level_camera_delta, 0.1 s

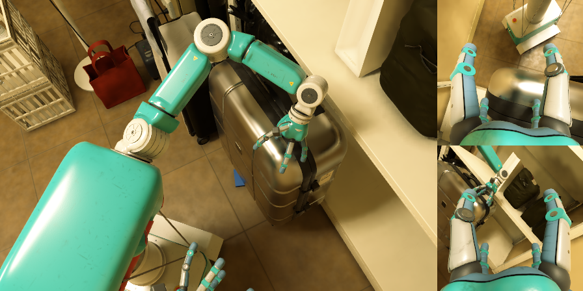R -81 771 97, 62 7 78, 78 5 -62, 126, tips 0 -73 123, 72 0 123, 0 72 123, -72 0 123. L 72 963 443, -38 83 -40, -92 -35 15, 126, tips 0 72 124, 73 0 123, 0 -73 123, -76 0 122. Camera 1724, -10 89 44, 99 11 0

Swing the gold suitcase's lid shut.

R501500501500500500500 L502502501497500500500t500499500i499500500m500500500r494500497
